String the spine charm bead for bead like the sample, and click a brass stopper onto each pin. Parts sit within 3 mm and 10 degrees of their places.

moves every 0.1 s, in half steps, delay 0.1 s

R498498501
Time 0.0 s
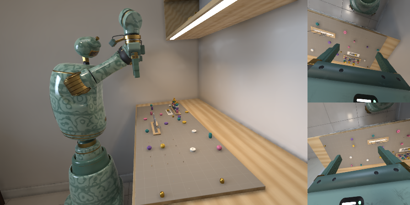C514 R482514430499600500484500599110e466489493 L472519534500600500485500599110e444475600

B500497499
L498498501 B501489497
B502478495
B502468492
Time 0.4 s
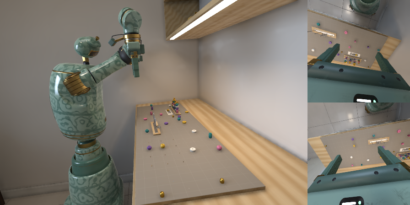C514 R482513428499600500485500599110e466489491 L472519531500600500485500599110e445475598

B502458490
B503451488
R499500496 B503446487
L499500498 B503443485
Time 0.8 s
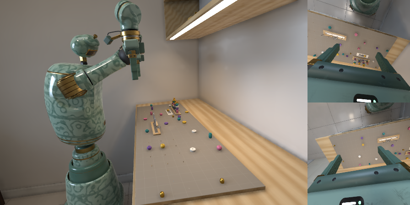C514 R483514406499600500488500599110e469489472 L476519510500600500488500599110e450475580

B503441485
B504442486
B503446487
B503452488
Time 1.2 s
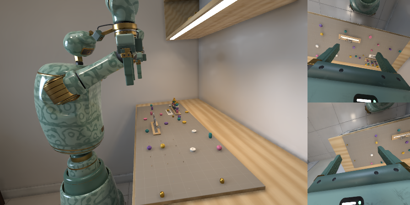C514 R483514376499600501492499600110e472489444 L481519480500600500493500600110e457475552

B502460490
B502469492
B501479495
B501490497
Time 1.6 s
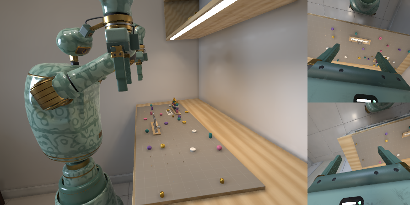C514 R482514358499600501495499600110e473489424 L483519462500600500495500600110e462475532

hold
hold
hold
hold
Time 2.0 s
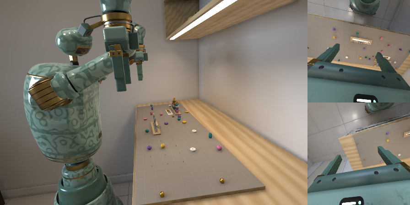C514 R482513357499600500495500600110e473489421 L483519461500600500496500600110e462475529

E501500
E515498
E542493
E575488
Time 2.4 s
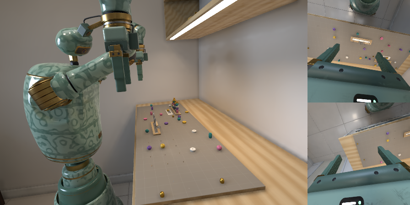C514 R482514357499600500495500600110e473489421 L483519461500600500496500600110e463475529

E598485
E601485
E582487
hold
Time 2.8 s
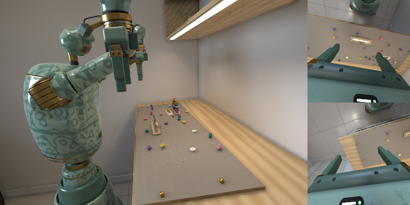C514 R482514357499600500495500600110e473489421 L483519461500600500496500600110e463475529

hold
hold
hold
hold
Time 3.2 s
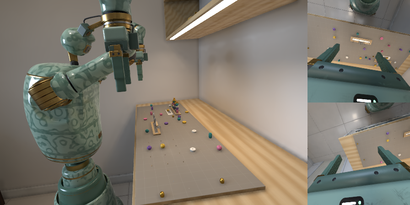C514 R482514357499600500495500600110e473489421 L483519461500600500496500600110e463475529

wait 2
R472502497492508515460 L500502516500514500460
R442504494484518535460 L505506533500532498460
R415498501474528554460 L507510551498548496460
R399490507467534565466 L508516561498560496470
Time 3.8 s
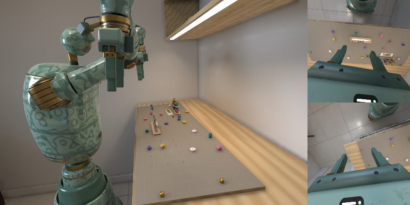C514 R474514356483598494503507600065e474492422 L484520465501600500511500599055e463477533

R392478517464538571500 L509520565499564494500
R395468527464540573500e514592518 L509524563499566492500e511560564
R401458540464540575500e516616500 L509526561501566490500e510564559
R412452551466542573500e515638475 L510528559501564488500e502566557
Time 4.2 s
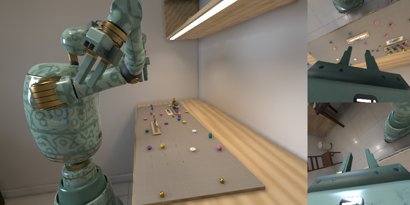C514 R452509360435574482518538591040e477508426 L486525478505600497555500583040e465488546

R424450566468546571500e507646452 L510528557501564488500e498566554
R437450580470548569500e495648433 L508530555503564486500e494568552
R456454596473554563500e485628436 L508532555504564484500e487562551
R474464610476562556500e479598453 L510534553506564485500e480558552
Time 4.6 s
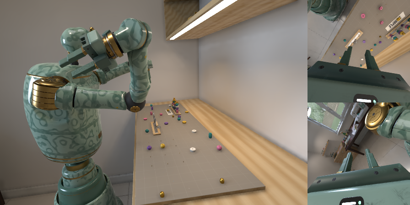C514 R438499374405530496518566573040e478537418 L488531491513599493587492549040e465502558

R495480620475568542500 L510534553506566483500
R515498620475570527500 L511534551506564481500
R534522614471572511500e484552428 L511536549508564481500e469564545
R547542602466568496500e477554363 L509538547510564479500e466564539
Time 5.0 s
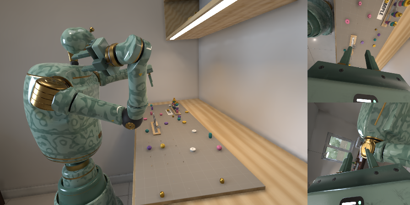C514 R438496399408508538527583548040e474553411 L491539502522597488598478504040e461517569

R562562581460564484500e462536307 L509538543513564477500e464578532
R574578564454560475500e450502287 L509538543513562475500e463588524
R580588543451554473500e441464297 L510540541515560475500e460590518
R586592525449552472500e438438326 L512542541515560473500e457594509
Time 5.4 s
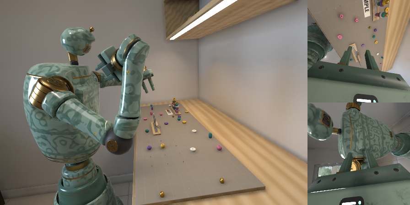C514 R451509415434535567550586505040e467559377 L493547511532593484584464459040e453533576

R590590506449550472500e444428367 L512542538517560472500e454600499
R591590492449548472500 L512544536519560470500
R592586482449548472500 L512544534521558470500e445596484
R593582474451548473500 L513544532522558468500e443596472
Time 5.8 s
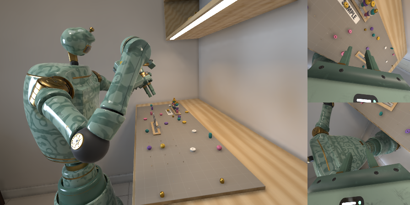C514 R470528416466569564559569457040e457547348 L496556519543588478549457424040e443554576

R592578468453550471500 L513544528524556466500
R594576464453552471500 L511546525526556465500
R596572464457554467500 L514546522526554463500
R600568466460554462500 L514548520528552463500e450598382
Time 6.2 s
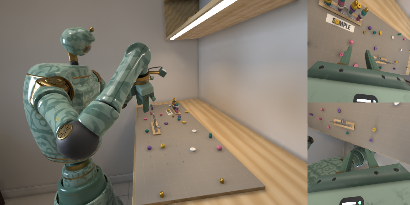C514 R489545410502590543547537420040e453540342 L499565526554579473504465406040e431575567

R601562475465556454500e502496500 L514550516530548461500e455582373
R600556487470554446500e506490501 L513548513530546461500e458562383
R583544499479544448500e506492503 L511540507528538467500
R561528511491530455500e506496505 L510530503521528474500
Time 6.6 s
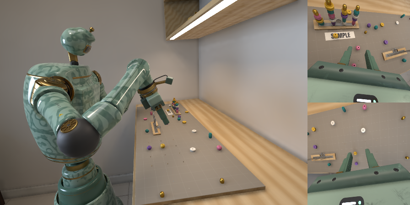C514 R510558406542590512518505402040e453538342 L502575530565569468465489407040e421592543

R531512509497514472500e504500502 L506516499512516483500
R510502503499504488500
R502498500
hold
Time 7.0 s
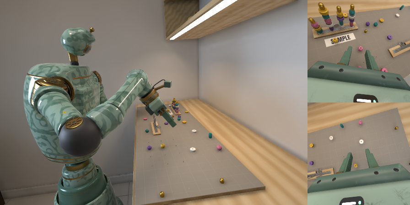C514 R516561408557582505509500400040e454538343 L503579530568565466456500410040e417595535

hold
hold
hold
L498496500
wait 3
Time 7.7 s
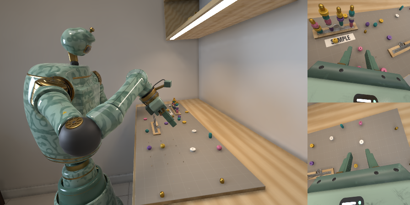C514 R516561408558582506509500400040e454538343 L503578530568565466455500410040e417595535

R504504523500496500500e513494511 L497498508502496504500
R509508547500492500500e529488525 L494498519501492506500
R514512572498490502500e546478539 L491498531501486508500
R519516587498486504500e553472550 L488500539501482510488
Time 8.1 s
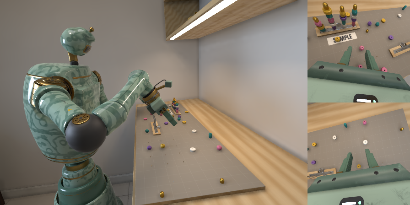C514 R518562414557582508513500401040e457537345 L502578532567567469459499409040e418594537

R520516593500484504500e554466558 L488498541503482512500
R518516594500484504493e552464560 L488498541503482512500
R520516595500484502500e547466565 L488498541503482512500
R520518597500484502500e543482571 L488498541503480512500
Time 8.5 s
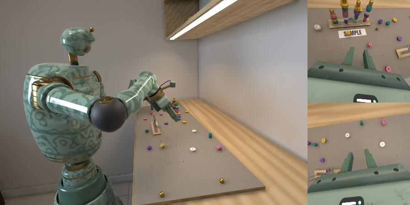C514 R522566434553584512524499403033e468530357 L500578541565573479472498404028e418593543

R520518597500484502500e538496576 L488498541503480512500
R518520594500484504500e534494578 L488500541503482512500
R520518595500484504500e530494580 L490500541503482512500
R520518597500484502500 L488502541503480512500e490478553
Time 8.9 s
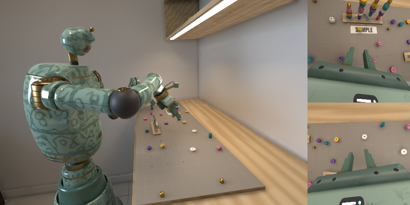C514 R526570454550585517535499406033e477527373 L497578549560579489486498401028e418590551

R520520597500484502500 L488502541501482512500e483472563
R520520597500484502500 L488504541501482512500e484472555
R520522597502484502500 L488506539503482512500e490478539
R520524595502484504500 L488510537503482510500e491484527
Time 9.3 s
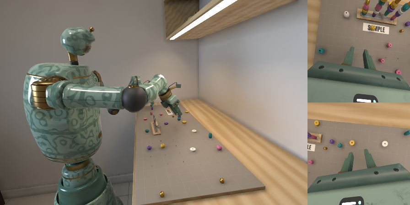C514 R531575474546586522545499411033e481528391 L495579558553585498500498400028e415584562

R520524593500484504500 L491510525501486508500e492488521
R517526588500484502500 L495510513501492506500e492490517
R511524568500488502500 L497506506502496502500e495494512
R506520539502492500500 Le498498504
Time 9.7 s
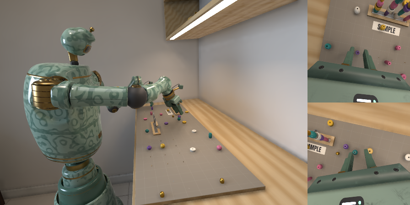C514 R535580493541588526555500416033e481531411 L494581563548588504509500400028e414581567

R502510516
hold
R500500500500500500500
hold
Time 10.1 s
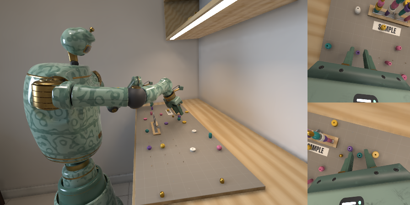C514 R535582497540587528557500418033e479533417 L494581563548587504509500400028e413581567

hold
R496524500
R494546499500500502500
R496548500
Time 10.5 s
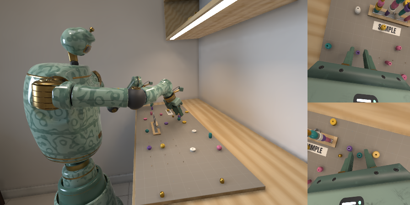C514 R535586497539588527557500418033e479534417 L493581563548587504509500400028e413581567

R498532500
R498514500 L498498500
hold
hold
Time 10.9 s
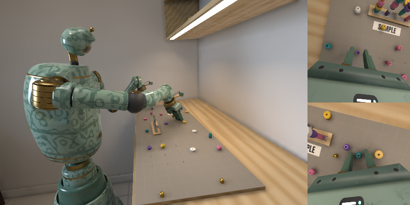C514 R535591497539588528557501418033e478538418 L493581563548587504509500400028e413581567

R500500500502500500482
hold
R498498500500500500500
hold
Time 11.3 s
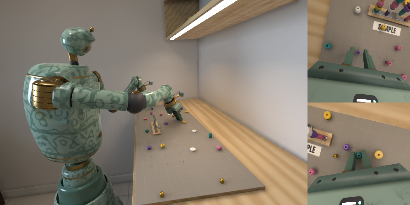C514 R535591497539588528557501418019e478538418 L493581563548587504509500400028e413581567

R500496500
R500486500500500500495
R496472500500502500500
R475460493500508500500
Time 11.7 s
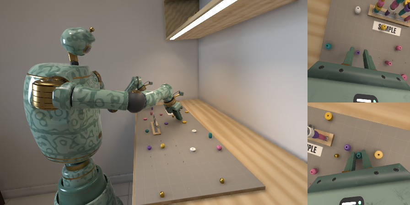C514 R535590497539588528557501418019e478537418 L493581563548587504509500400028e413581567

R451454489500516500500
R429452482500524500500e514456467
R416454481500532500500e513436475
R408460478500534502500e509430489
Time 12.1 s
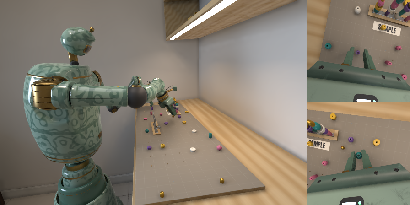C514 R523580494543587523545501411019e481531412 L494581563548587504509500400028e413581567

R404466478500536502500e502428496
R402470477498536502500e499440508
R406476478498534502500e494442517
R427490482498528502500e494454519
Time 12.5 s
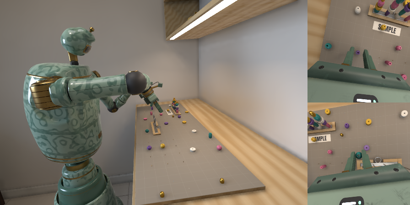C514 R503573490547588511522501402019e482517411 L493581563548587504509500400028e413581567

R455500489500518500500e494472517
R478506496500508502500e499496508
Re500500504
R498500500500502500500
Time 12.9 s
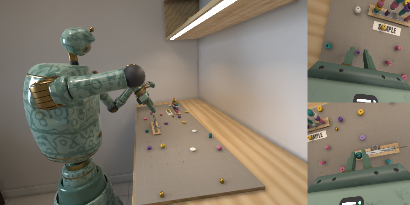C514 R495573488547588506511501401019e481511413 L493581563548587504509500400028e413581567

hold
hold
R498510498500498500500 L500508500
R498520496 L498516498
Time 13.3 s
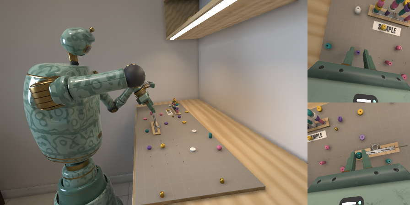C514 R495573488547588506510501401019e481511414 L493581563549587504509500400028e413581567

R498524496 L498520498
R498526498 L498520500
R498548500e499514510 L498520500e494514477
R500566500e499522514 L498520498e494514477
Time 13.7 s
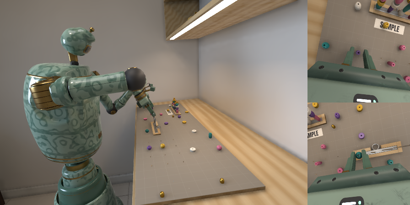C514 R495579487547588506511501401019e481514413 L493586563548587504509500400028e412584564

R500554500 L498522498e494514479
R500530500 L498522500e492512481
R500510498 L498514500
R498502500
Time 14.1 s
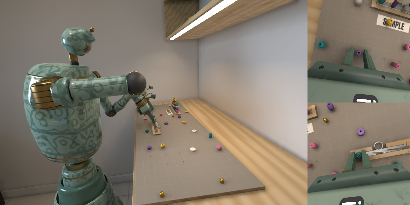C514 R495589487547588506511501401019e481518415 L493590563548587504509500400028e410587560

hold
R498500500498500500510 L500498500500500500482
R498498500498500500508
hold
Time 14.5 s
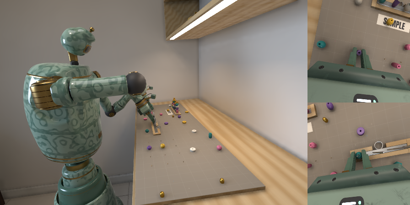C514 R495589487547588505511500401019e481519416 L493590563549587504509500400014e410587559

R500498500
L500500500500500500496
L500500500500500500505
R502498500 L498496498
R512488501 L498484498
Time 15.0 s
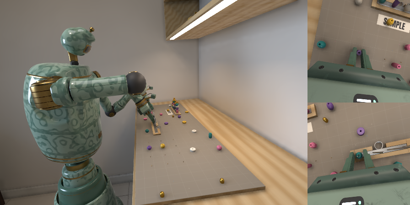C514 R495589487547588505511500401027e481519416 L493590563548587504509500400014e410587559

R526476505 L500472496
R544464503 L507464473e526484519
R559460498 L512462445e536478522
R566460489 L515462419e540460540
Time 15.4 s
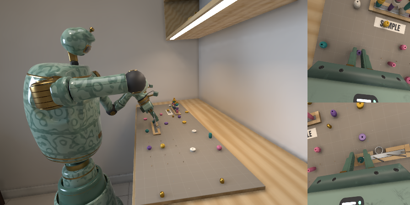C514 R500585488547588505511500401027e481517415 L494586560549587504509500400014e413585562

R565464479502500500509 L514464407e547446549
R565470471 L513464399e561438547
R564476463 L511466397e573436534
R563482454 L509468394e582432521
